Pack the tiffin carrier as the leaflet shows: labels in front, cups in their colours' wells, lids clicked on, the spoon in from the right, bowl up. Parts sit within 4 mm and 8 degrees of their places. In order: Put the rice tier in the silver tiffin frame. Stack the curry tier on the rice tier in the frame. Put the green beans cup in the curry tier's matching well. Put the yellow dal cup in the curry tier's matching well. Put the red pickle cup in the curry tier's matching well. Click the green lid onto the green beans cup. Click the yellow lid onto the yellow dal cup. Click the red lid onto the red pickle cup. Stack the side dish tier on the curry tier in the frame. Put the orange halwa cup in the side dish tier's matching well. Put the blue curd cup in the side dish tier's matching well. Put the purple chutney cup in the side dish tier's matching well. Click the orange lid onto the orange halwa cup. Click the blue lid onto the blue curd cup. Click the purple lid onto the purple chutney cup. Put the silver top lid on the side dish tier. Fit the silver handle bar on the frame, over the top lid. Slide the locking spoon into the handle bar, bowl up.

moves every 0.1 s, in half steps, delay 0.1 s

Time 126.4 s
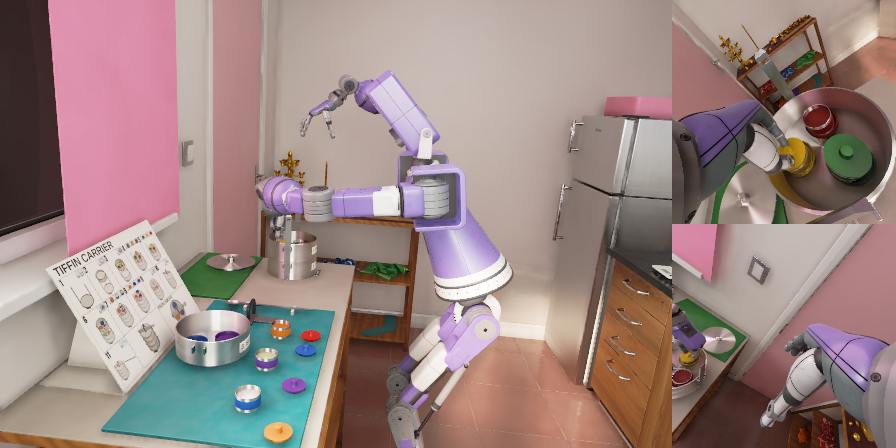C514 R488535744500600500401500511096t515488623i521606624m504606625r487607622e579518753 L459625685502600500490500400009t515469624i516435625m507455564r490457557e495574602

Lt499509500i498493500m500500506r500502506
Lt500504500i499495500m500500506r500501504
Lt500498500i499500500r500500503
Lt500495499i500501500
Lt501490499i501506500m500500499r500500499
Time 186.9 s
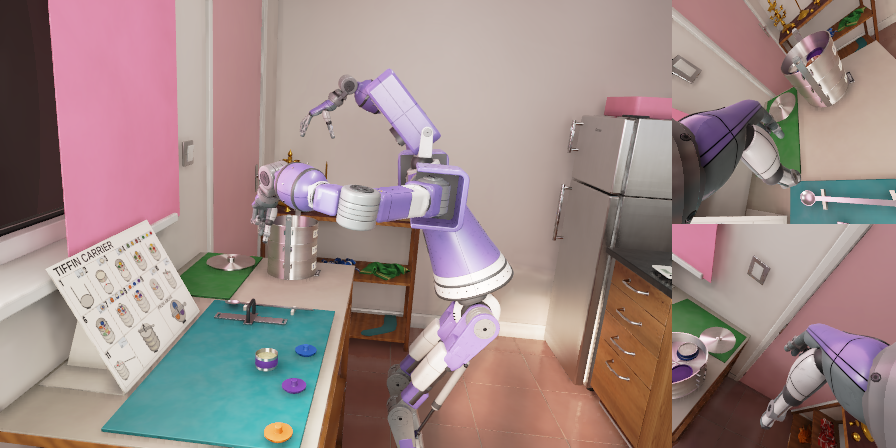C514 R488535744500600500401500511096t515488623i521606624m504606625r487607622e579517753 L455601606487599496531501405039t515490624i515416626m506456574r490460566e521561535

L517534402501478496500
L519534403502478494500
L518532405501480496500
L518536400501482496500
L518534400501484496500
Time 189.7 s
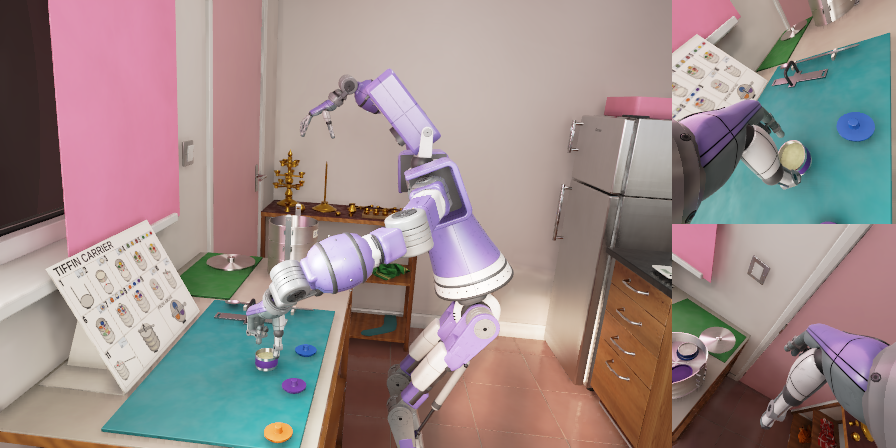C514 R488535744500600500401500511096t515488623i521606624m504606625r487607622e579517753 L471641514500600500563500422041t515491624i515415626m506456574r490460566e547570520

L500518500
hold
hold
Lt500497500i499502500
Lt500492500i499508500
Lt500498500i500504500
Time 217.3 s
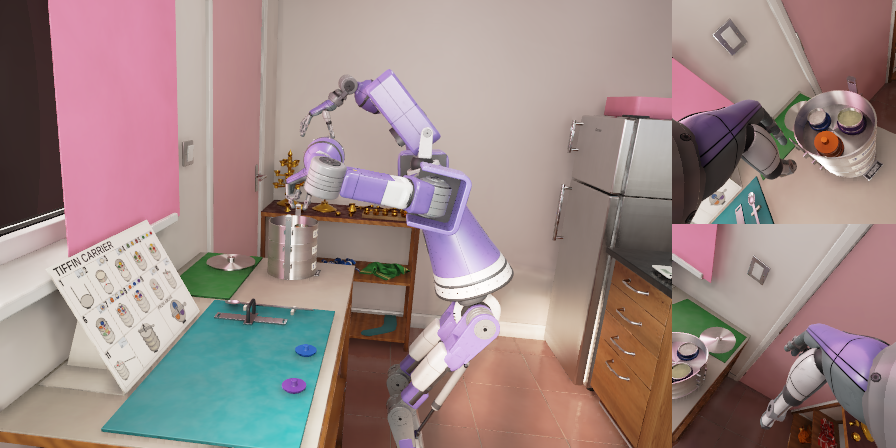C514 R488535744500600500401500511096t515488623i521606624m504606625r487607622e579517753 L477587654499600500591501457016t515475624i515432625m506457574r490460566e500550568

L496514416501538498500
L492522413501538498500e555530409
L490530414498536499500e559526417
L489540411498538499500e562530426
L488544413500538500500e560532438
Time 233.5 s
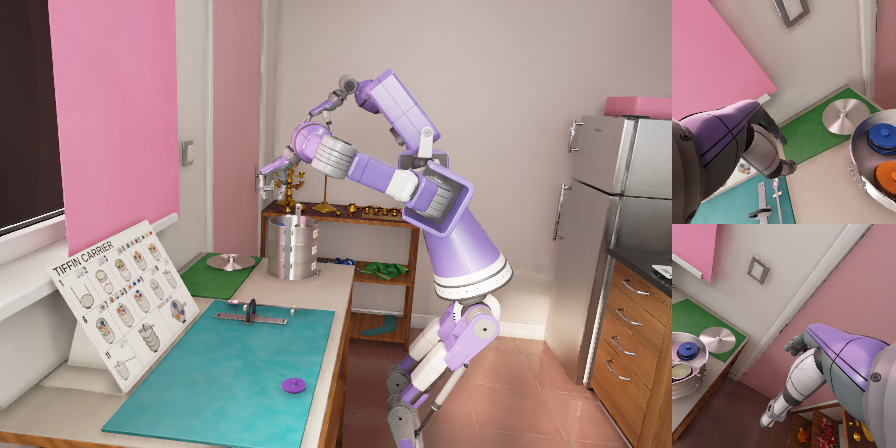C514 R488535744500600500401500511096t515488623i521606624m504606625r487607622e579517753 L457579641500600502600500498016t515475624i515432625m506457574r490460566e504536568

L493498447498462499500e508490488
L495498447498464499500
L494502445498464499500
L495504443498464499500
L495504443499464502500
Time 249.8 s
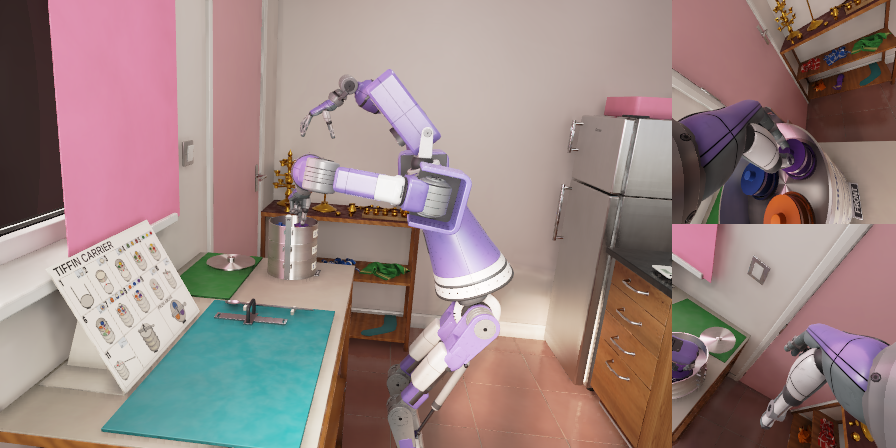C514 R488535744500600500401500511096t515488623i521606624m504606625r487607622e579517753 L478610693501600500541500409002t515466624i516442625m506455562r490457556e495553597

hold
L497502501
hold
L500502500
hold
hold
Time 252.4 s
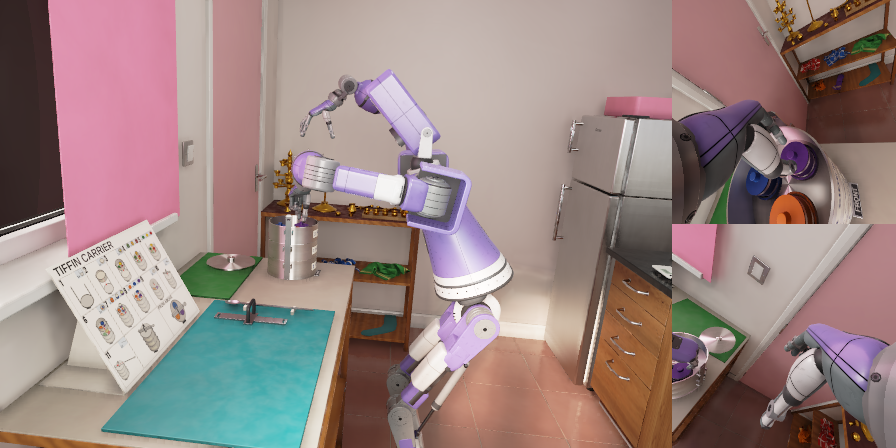C514 R488535744500600500401500511096t515488623i521606624m504606625r487607622e579517753 L478605693502600500541499409017t515475625i515431625m507457574r490460566e495551596

L500484500
hold
hold
Lt500501500i500499501
Lt499507501i500492502m499500508
Lt499519502i502480502m498494527
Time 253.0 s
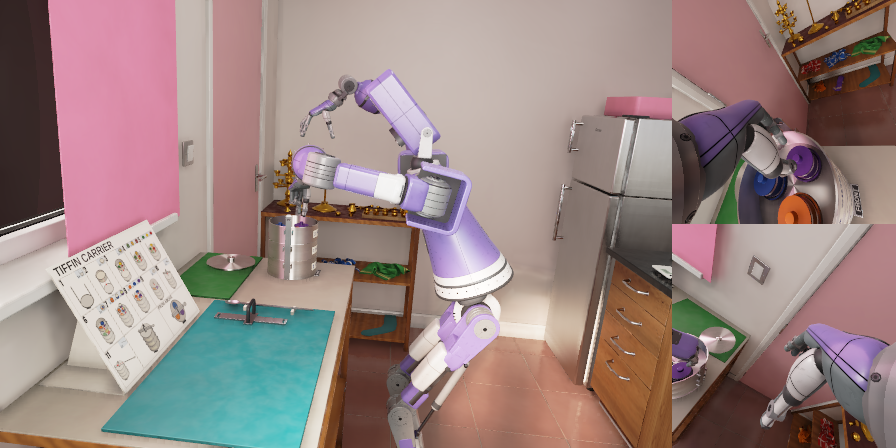C514 R488536744500600500401500511096t515488623i521606624m504606625r487607622e579517753 L478601693502600500541499409017t515475625i515430626m506457575r490460566e496549596

Lt500530500i505471500m497462547
Lt501529497i506476498m497440540
Lt501519496i506483496m502446520
Lm504474502
Li504489496m503491499
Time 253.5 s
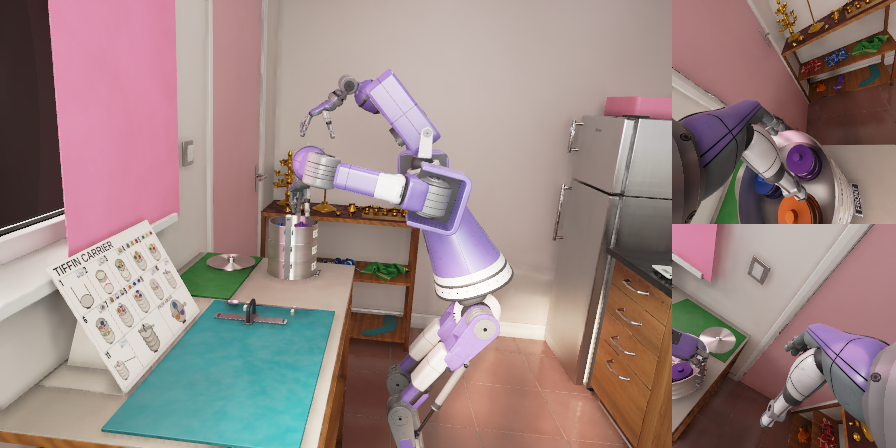C514 R488535744500600500401500511096t515488623i521606624m504606625r487607622e579517753 L478602692502600499542499409095t515510623i520402627m504399626r490460566e496549596

Li504488496
Lt500496501i504490497m501502500
L500482500t500487501i503499498m500510500
L498462493502500501500t500483502i502506499m500513501
L491454465502496501500t499485500i501508499m500513500e506470464
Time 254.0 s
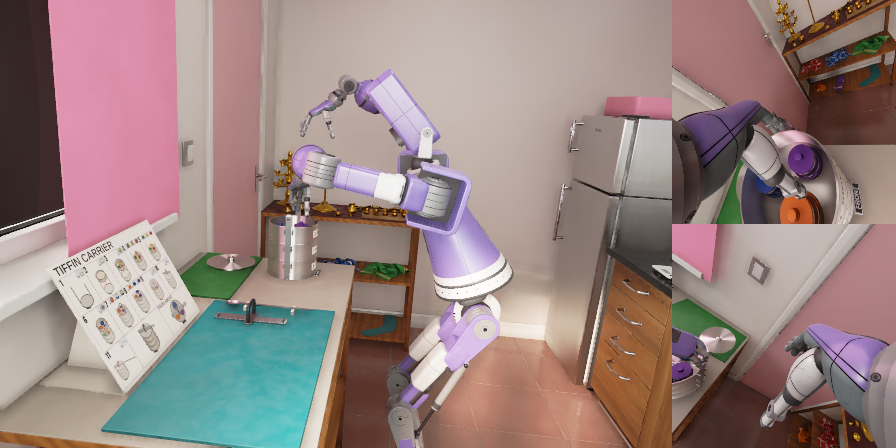C514 R488536744500600500401500511096t515488623i521606624m504606625r487607622e579517753 L478599692502600499542499409086t516503624i523402626m506402625r490460566e496549596

L479456431500490500500t499487500i500511500m500512500
L471468407500488500500t500489500i500511500m500512500
L468482398500488500500t500495500i500511500m500512500
L468492398500488500500t500496500i500509500m500505500
L466496397500488500500t500497500i500505500m500504500e521504414
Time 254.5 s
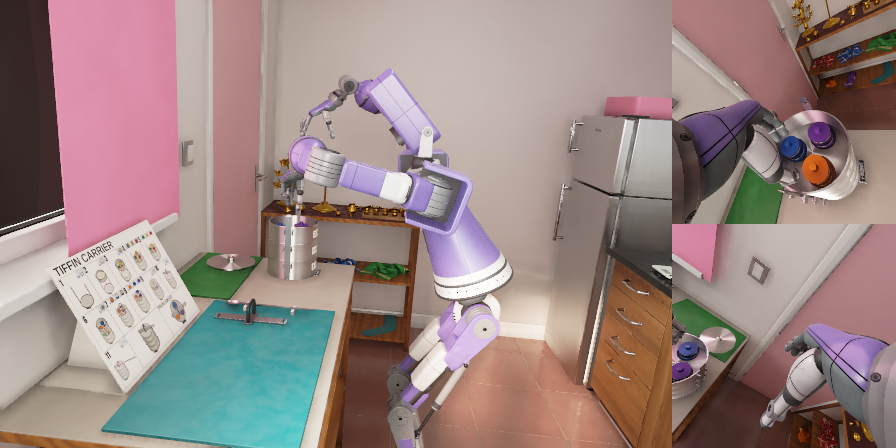C514 R488536744500600500401500511096t515488623i521606624m504606625r487607622e579517753 L471591671501600500550500413051t515487624i523419626m506421625r490460566e498544579

L467502400498488499500t500497500i500503500e525504422
L467504400498488499500m500502500e529510423
L467506400500488500500t500501500e531512428
L465510399500486500500t500499500i500501500m500501500e535512432
L467514401498486499500
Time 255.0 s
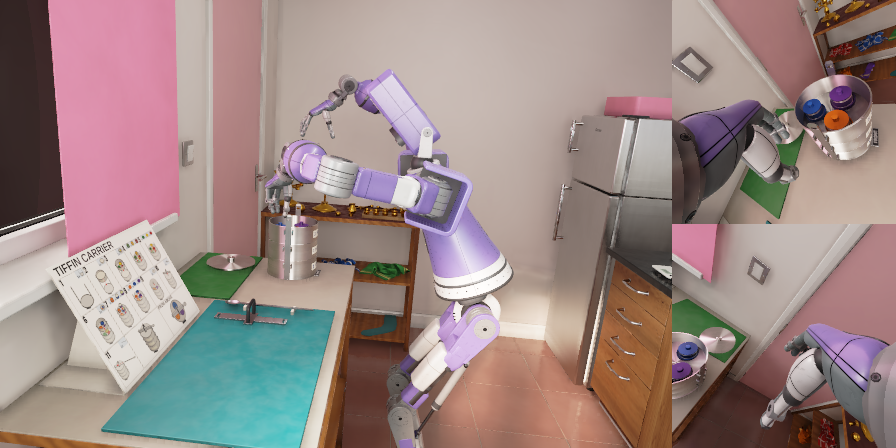C514 R488535744500600500401500511096t515488623i521606624m504606625r487607622e579517753 L462591643500600501560500420046t515484624i523423626m506423625r490460566e506547556

L465518401498484499500
L463524405500482500500
L462534404500480500500
L463544411498480499500e527520465
L466554416498480499500e525518471
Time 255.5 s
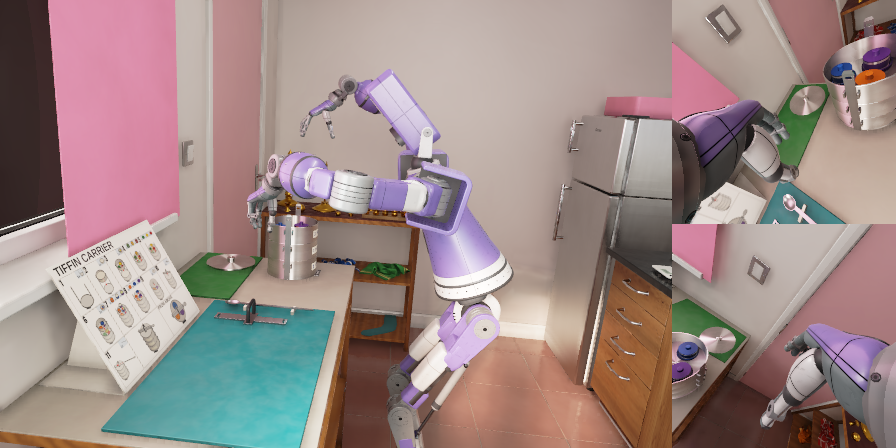C514 R488536744500600500401500511096t515488623i521606624m504606625r487607622e579517753 L452598617501600501572500431044t515483624i523424626m506424625r490460566e515553542

L466556416499482502500e524520473
L469552413499486502500
L474552406500488500500
L475544409499488502500
L474546410499488502500
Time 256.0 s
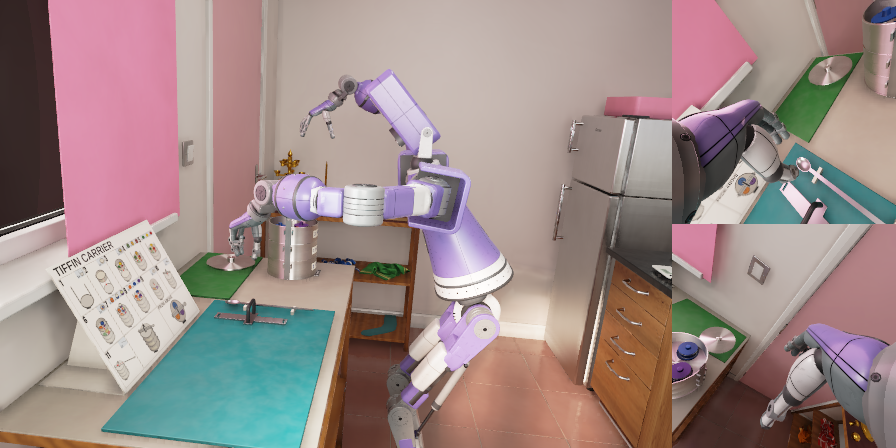C514 R488536744500600500401500511096t515488623i521606624m504606625r487607622e579517753 L444613593500600501582500442044t515483624i523424626m506424625r490460566e522559534

L475548415500490500500
L479544431500492500500
L486538450497494501500
L494524475497496501500
hold
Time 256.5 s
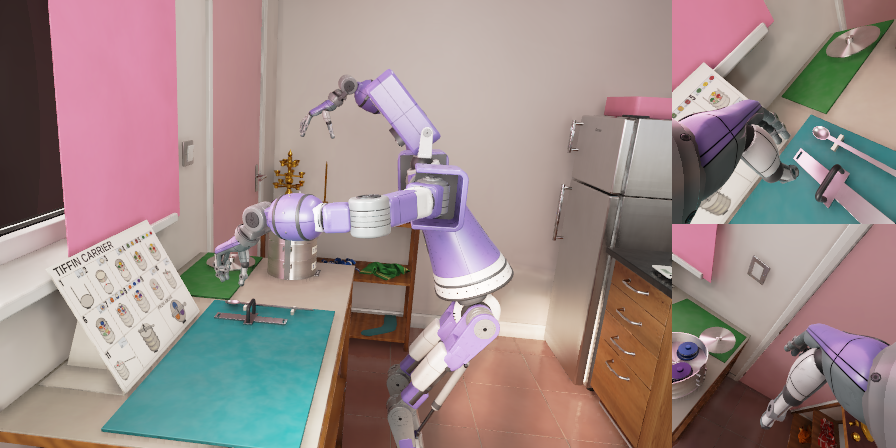C514 R488535744500600500401500511096t515488623i521606624m504606625r487607622e579517753 L439624574500600500586500449044t515483624i523424626m506424625r490460566e526564531

L500502500
hold
hold
L500500500 B500499496
B500498486
B501497472
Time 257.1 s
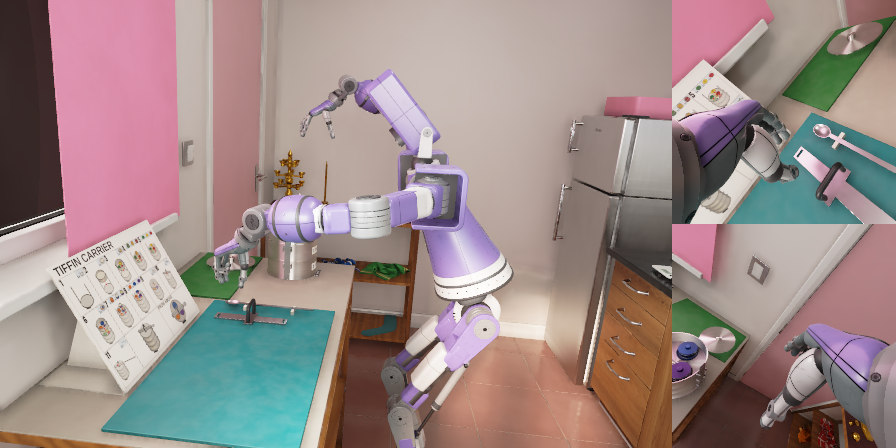C514 R488535745500600500401500511096t515488623i521606624m504606625r487607622e580517753 L438625574500600500586500449044t515483624i523424626m506424625r490460566e525565531

B501495460
B501493449
B501491441
B501490432
B502490429
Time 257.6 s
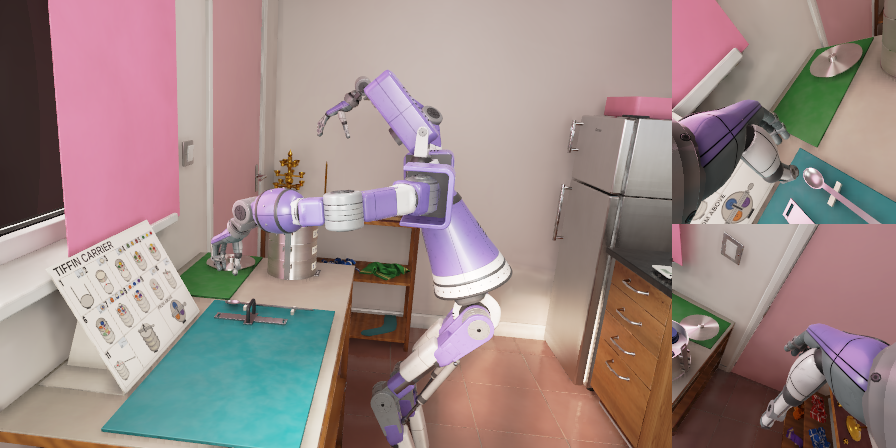C514 R506535763500600500404500527096t515488623i521606624m504606625r487607622e599517757 L430625604500600500576500435044t515483624i523424626m506424625r490460566e509565547

B502490424
B501490424
B501490427
B501491433
B501492439
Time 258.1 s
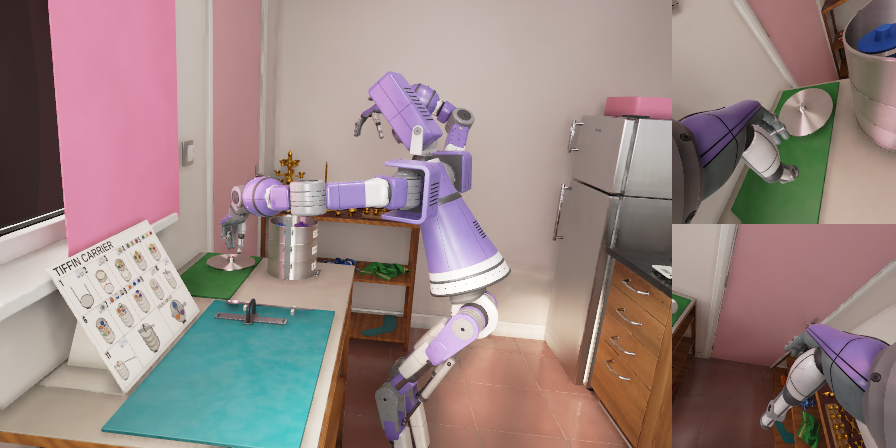C514 R544536788499600500415500553096t515488623i521606624m504606625r487607622e631517756 L427625656500600500556500417044t515483624i523424626m506424625r490460566e486565579

B501493448
B501494459
B501496471
B501498484
hold
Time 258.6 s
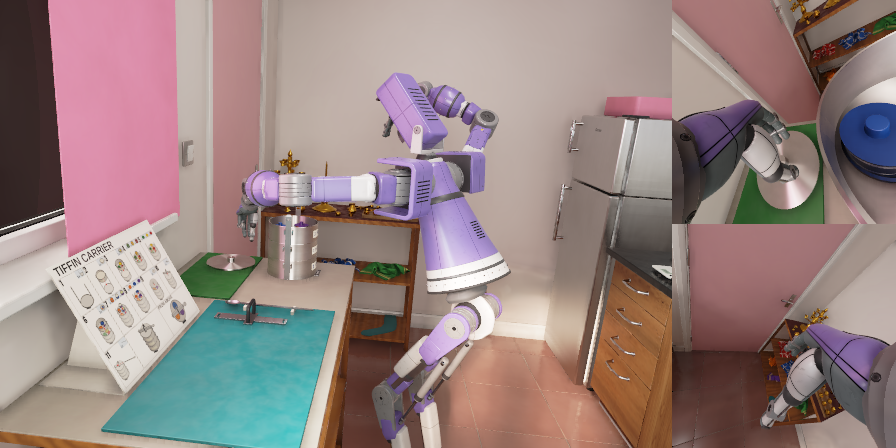C514 R572536798499600500426500567096t515488623i521606624m504606625r487607622e651517751 L432625689500600500540500408044t515483624i523424626m506424625r490460566e477565603

hold
hold
hold
hold
hold
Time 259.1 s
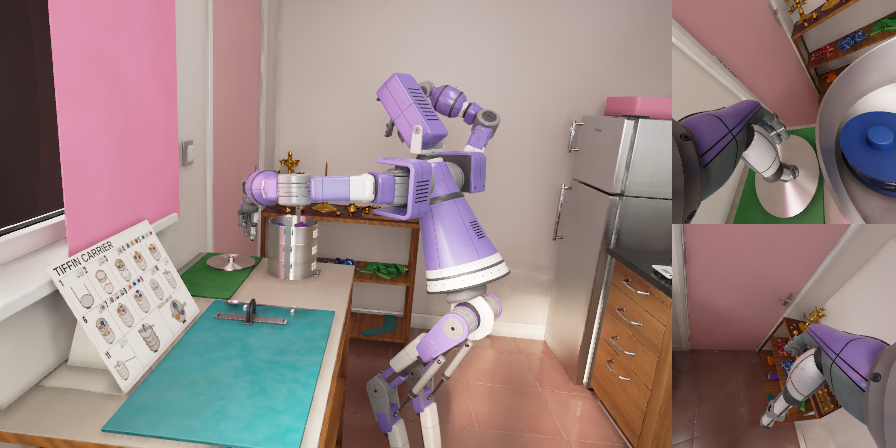C514 R573535798500600500426500568096t515488623i521606624m504606625r487607622e652517751 L432625690500600500539500408044t515483624i523424626m506424625r490460566e477565604

hold
L485482499
L468470500
L442488501m500499500
L423522501
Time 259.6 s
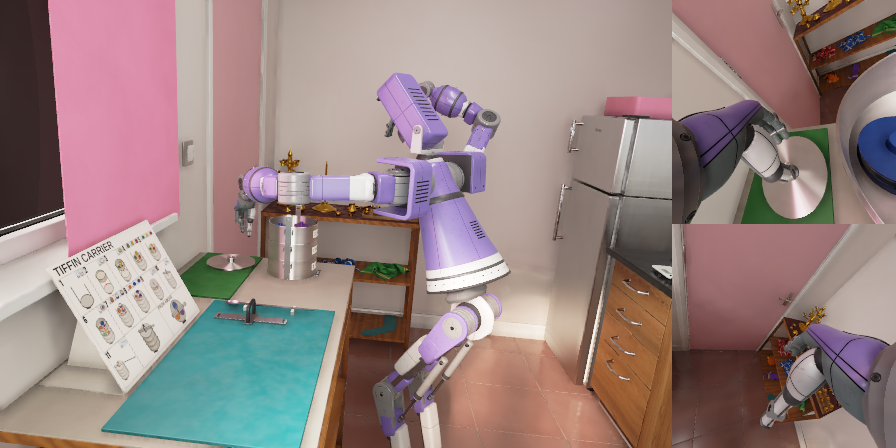C514 R573535798500600500426500568096t515488623i521606624m504606625r487607622e652517751 L428621690500600500539500408044t515483624i523424626m506424625r490460566e477564605

L434560500500498500500
L458584500500496500500
L479578499
L494556498
L501532498
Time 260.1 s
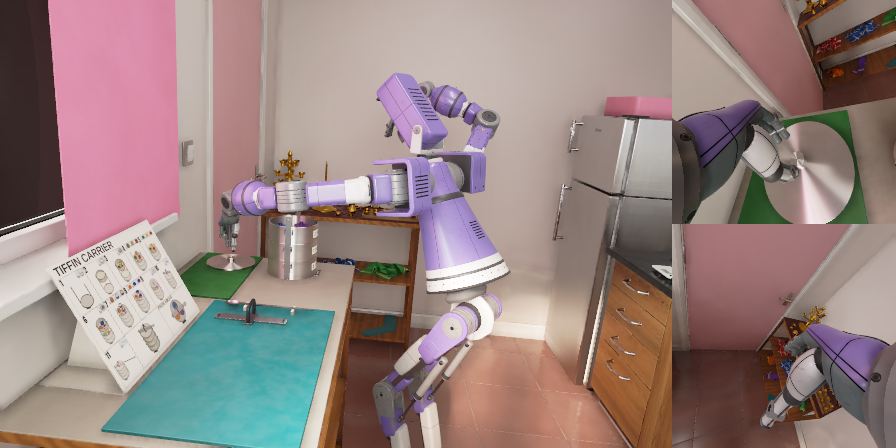C514 R573536799500600500426500568096t515488623i521606624m504606625r487607622e652517751 L415637690501600500540500409044t515483624i523424626m506423625r490460566e475572617

L500512500
hold
hold
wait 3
L499516502
L499530502500498500500e500508511
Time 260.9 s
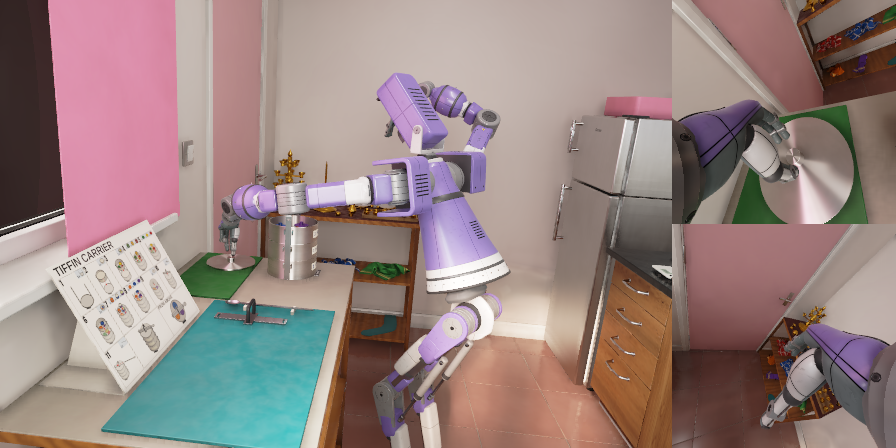C514 R573536798500600500426500568096t515488623i521606624m504606625r487607622e652517751 L415640690500600500540500409044t515483624i523424626m506423625r490460566e475574618

L501536503e500510511
L499530502
L500520500
hold
hold
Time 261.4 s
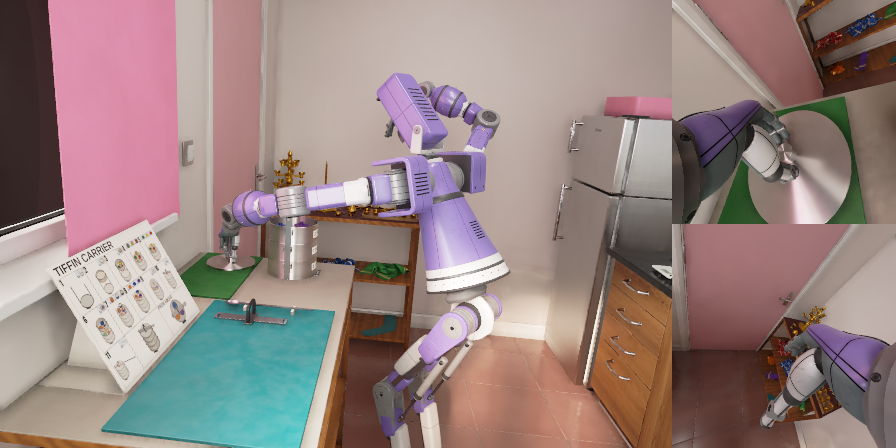C514 R573536799500600500426500568096t515488623i521606624m504606625r487607622e652517751 L415647691500600500541500409044t515483624i523424626m506423625r490460566e475577621

hold
Lt500495500i500505500m500505500
hold
Lt500495500i500506500m500505500
Lt500496500i500506500m500505500
Lt500496500i500506500m500505500
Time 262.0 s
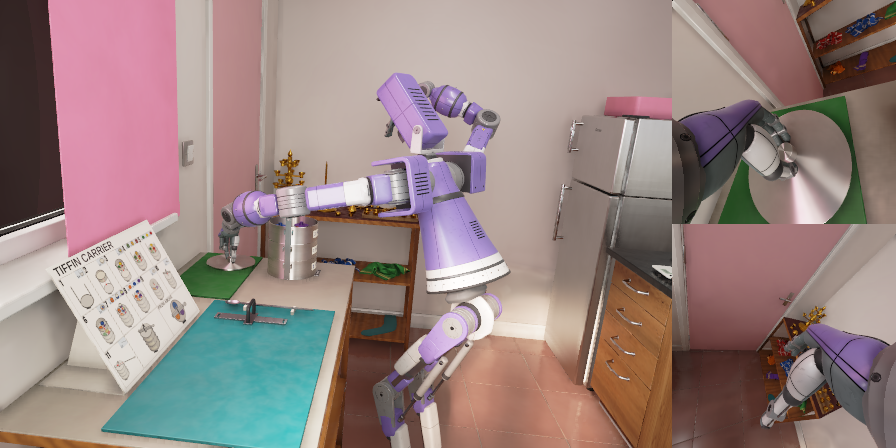C514 R573536798500600500426500568096t515488623i521606624m504606625r487607622e652517751 L415647691500600500541500409035t515478624i523429626m506428625r490460566e475577620

Lt500496500i500506500m500505500
Lt500496500i500506500m500505500
Lt500496500i500501500m500505500
Lt500498500m500505500
Lt500495499i500505499m500502499
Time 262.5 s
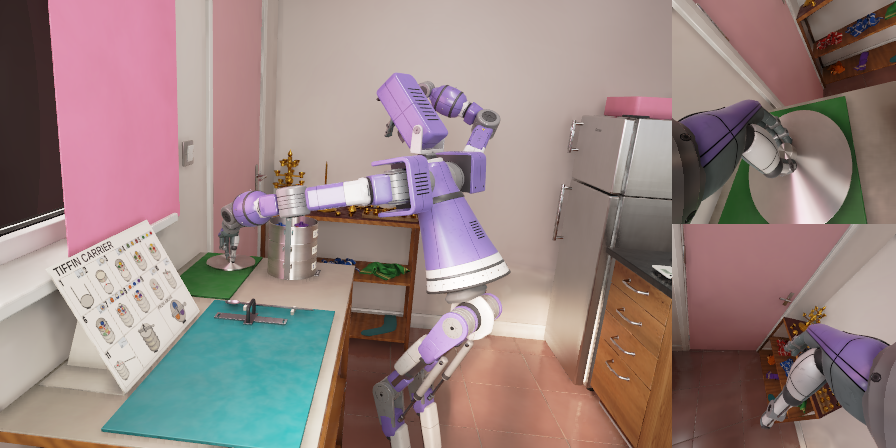C514 R573536799500600500426500568096t515488623i521606624m504606625r487607622e652517751 L415647691500600500541500409023t515474625i524435626m506436626r490460566e475577620

Lt501485496i499511497m500506497r500499498
Lt502479493i498513496m500509495r500500497
Li498512496r500500497
Lt502479493i498513496m499510496r500500497
Lr500500497
Lt502478493r500500497
L500500500m500510496r500500497
Lt502477493i498513496r500499497
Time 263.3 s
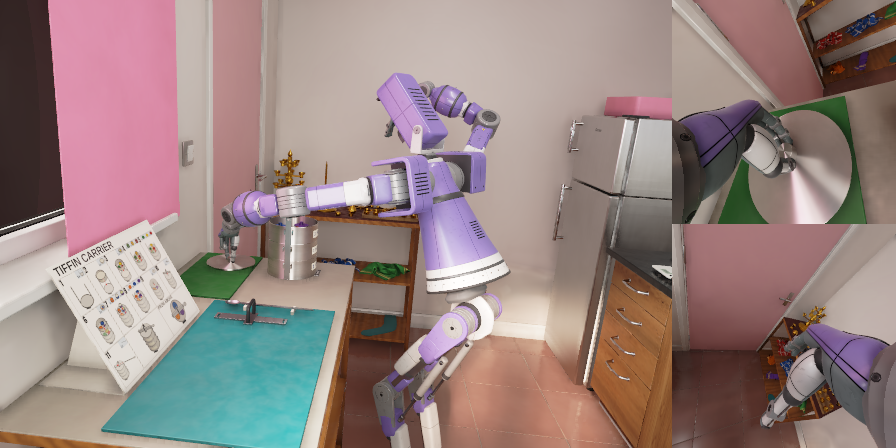C514 R573536798500600500426500568096t515488623i521606624m504606625r487607622e652517751 L415647691500600500541500409020t515472624i524438626m506437625r490460560e475577620

Lm500511496
Lt503476492r500499498
L500490500i497514495r500499498
L500472500t503475491m499512495
L507452511r500499499
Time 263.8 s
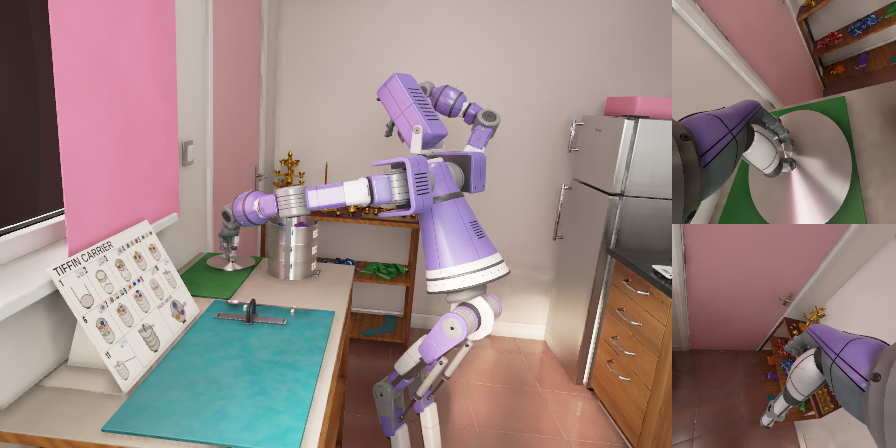C514 R573536798500600500426500568096t515488623i521606624m504606625r487607622e652517751 L415647690500600500541500409019t515472624i525438626m506437625r490458556e475577620

L520442533t503474491
L535440552t503472490i496516494m500513494
L545440565500498500500e495462513
L550438570e495460520
L553440572501498498500e497464527
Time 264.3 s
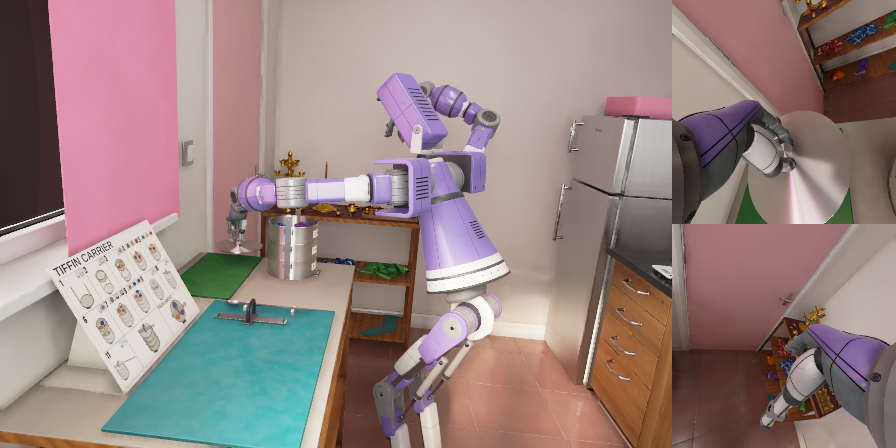C514 R573535798500600500426500568096t515488623i521606624m504606625r487607622e652517751 L422632701500600500542500409019t515471624i524438626m506437625r490457556e474569620

L558442571e498466529
L558440569
L562444564500498500500
L567438564
L572440555500498500500
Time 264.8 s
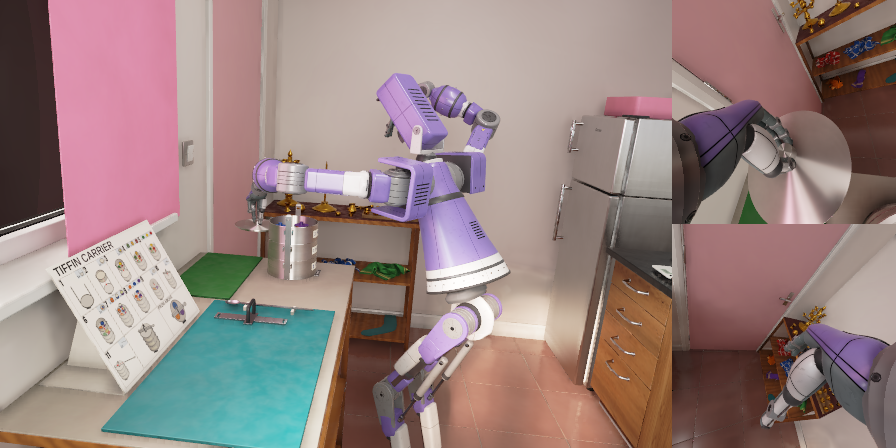C514 R573536799500600500426500568096t515488623i521606624m504606625r487607622e652517751 L437616720500600500543500410019t515471624i524438626m506437625r490457556e474560628

L575440547500496500500e505462527
L580442543500496500500e507458528
L584444538500496500500e509456529
L589448535500494500500
L590450534501494498500
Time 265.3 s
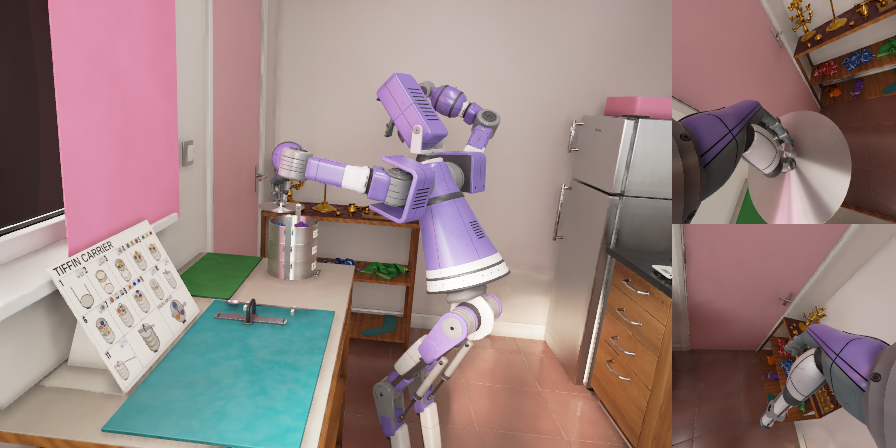C514 R573536798500600500426500568096t515488623i521606624m504606625r487607622e652517751 L458600732500600500546500411019t515471624i524438626m506437625r490457556e475549635

L592454534499494497500
L589458535498492499500
L590462540500492500500e525460551
L590464544500492500500
L592468547500490500500
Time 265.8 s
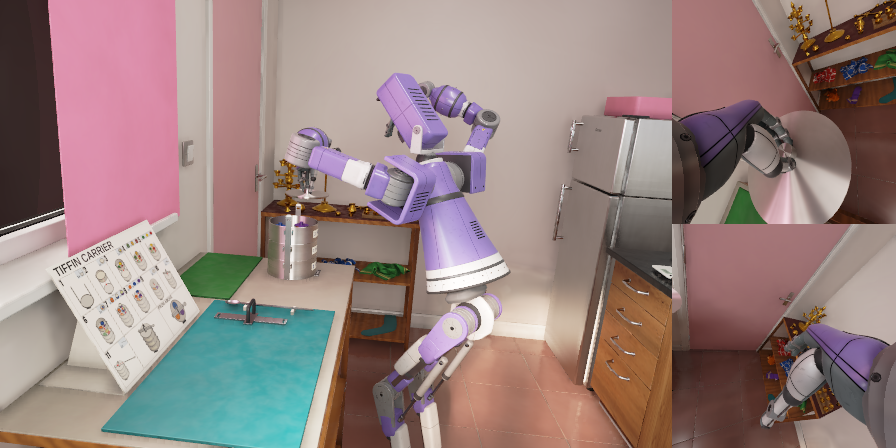C514 R573536799500600500426500568096t515488623i521606624m504606625r487607622e652517751 L483588742500600500553500415019t515471624i524438626m506437625r490457556e480540647

L592470551500490500500
L588474552500490500500e549470572
L586480551500490500500e555472572
L577488546500492500500
L556500534500494500500
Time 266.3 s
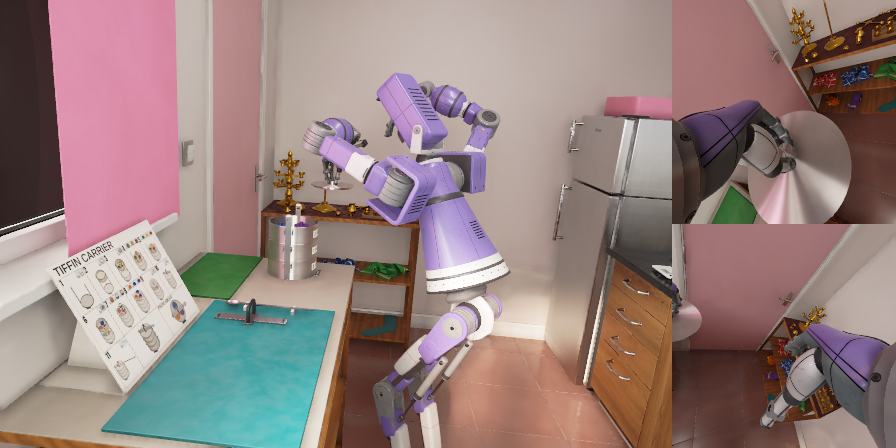C514 R573535798500600500426500568096t515488623i521606624m504606625r487607622e652517751 L508581756500600500560500420019t515471624i524438626m506437625r490457556e492532666

L533506522
L512504508502498501500
hold
hold
hold
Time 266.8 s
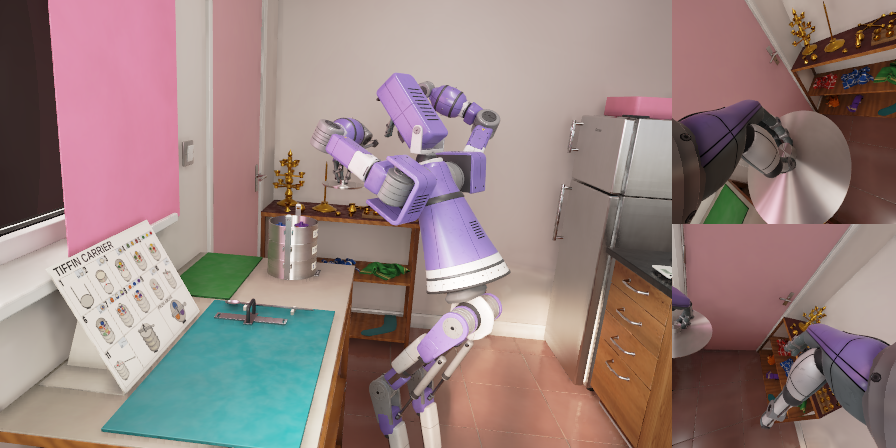C514 R573536798500600500426500568096t515488623i521606624m504606625r487607622e652517751 L516581761500600500563500423019t515471624i524438626m506437625r490457556e498532673

B499502503
B497507513
B495513526
B492520538
B489525548
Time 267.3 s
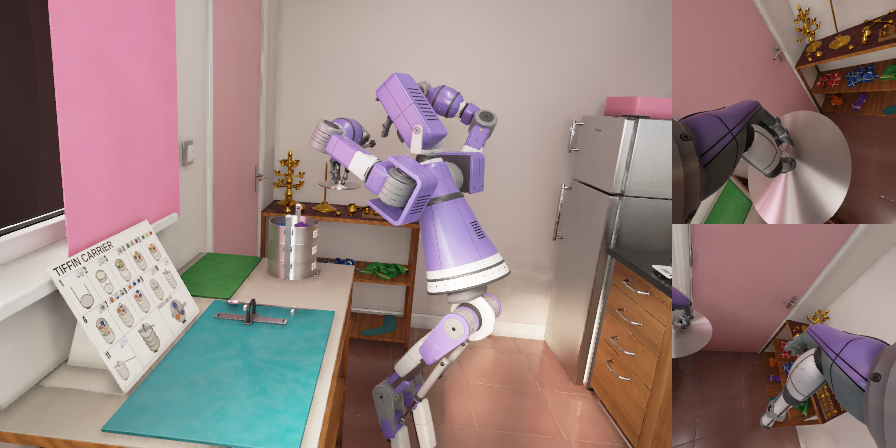C514 R567536795499600500424500565096t515488623i521606624m504606625r487607622e647517750 L511581756500600500566501425019t515471624i524438626m506437625r490457556e496532667

B486530557
B485532562
B485532561
B485531561
B487529557
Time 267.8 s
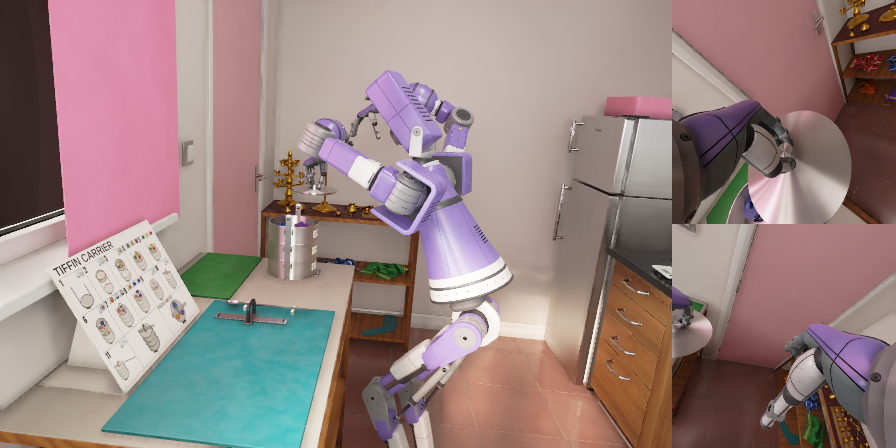C514 R532535768500600500412500547096t515488623i521606624m504606625r487607622e620517742 L486581718500600501580501441019t515471624i524438626m506437625r490457556e490532628

B489525549
B491521539
L501500503498500499500 B494514527
B497507514
hold
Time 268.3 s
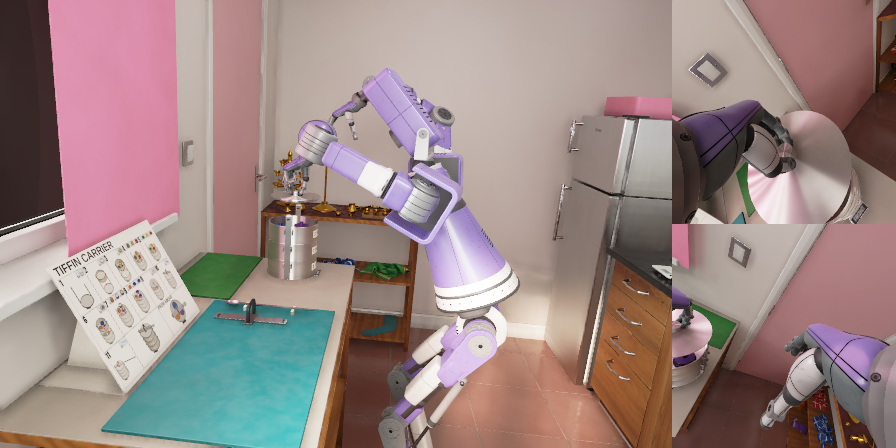C514 R509535742500600500405500532096t515488623i521606624m504606625r487607622e601517731 L472581684500600501589500455019t515471624i524438626m506437625r490457556e492532597

hold
hold
hold
hold
hold
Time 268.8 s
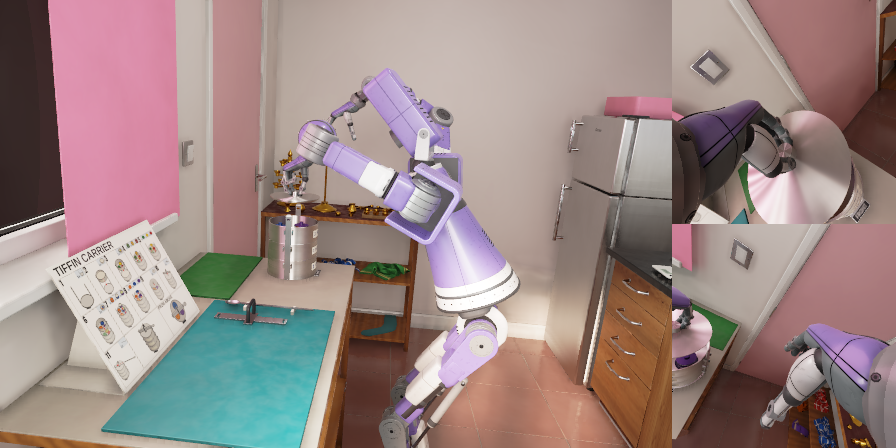C514 R509536742500600500405500531096t515488623i521606624m504606625r487607622e600517731 L472581684500600500590500456019t515471624i524438626m506437625r490457556e492532597

hold
L502480501
L509460499
L531450496500498500500
L548458496
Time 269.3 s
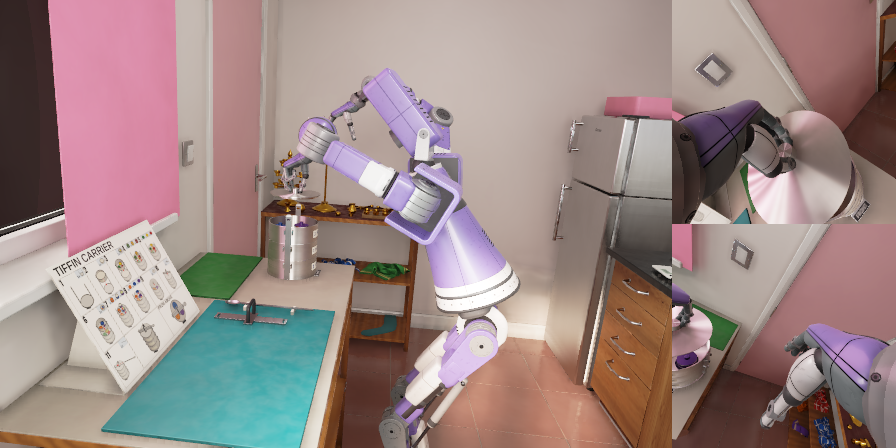C514 R509536742500600500405500531096t515488623i521606624m504606625r487607622e600517731 L473577684500600500590500456019t515471624i524438626m506437625r490457556e493530596

L541504493
L519550494e494510498
L479566499
L451556506
L454546505
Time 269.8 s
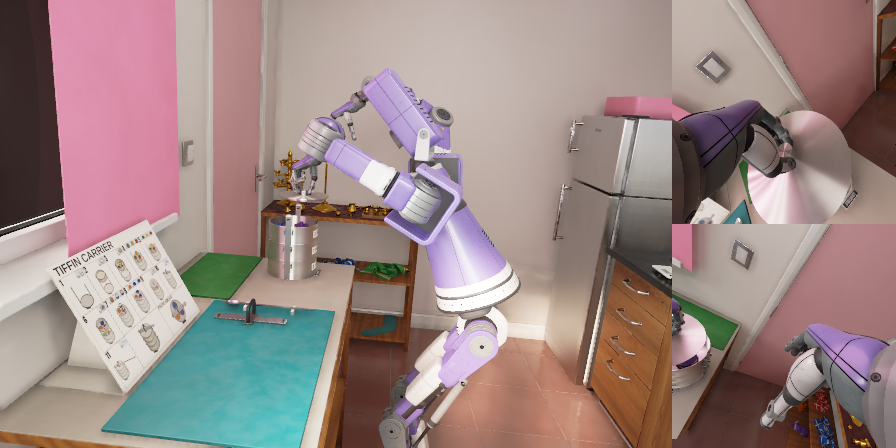C514 R509536742500600500405500531096t515488623i521606624m504606625r487607622e600517731 L479581683500600500590500456019t515471624i524438626m506437625r490457556e493530596

L471536503
L489518502
hold
hold
hold
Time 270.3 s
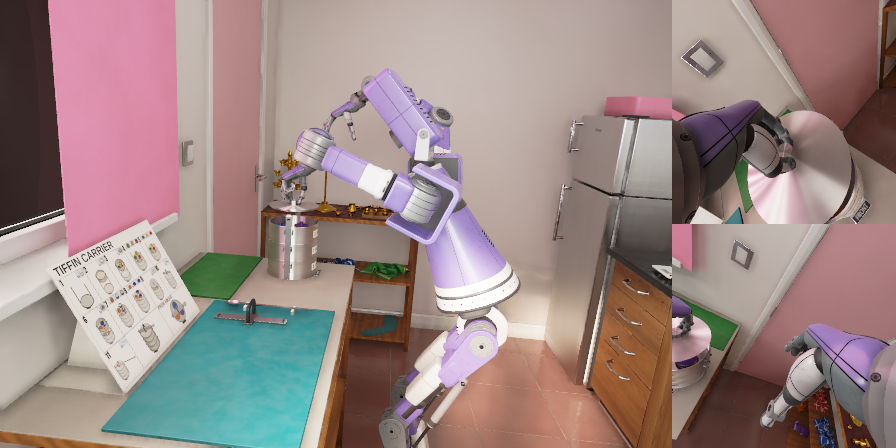C514 R509535742500600500405500531096t515488623i521606624m504606625r487607622e600517731 L472589684500600500590500456019t515471624i524438626m506437625r490457556e491535597

hold
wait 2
L500508500
L499518502
L499526502
L502528501
